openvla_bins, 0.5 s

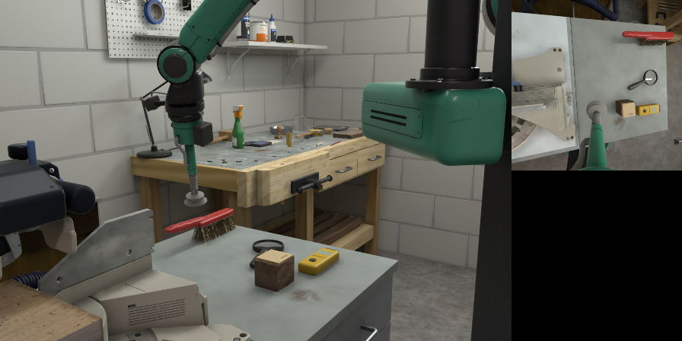R -117 60 981, 5 90 43, 55 -38 74, 40. Camera 1272, -1 -98 -20

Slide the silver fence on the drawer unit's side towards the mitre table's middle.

152 96 127 128 128 128 255
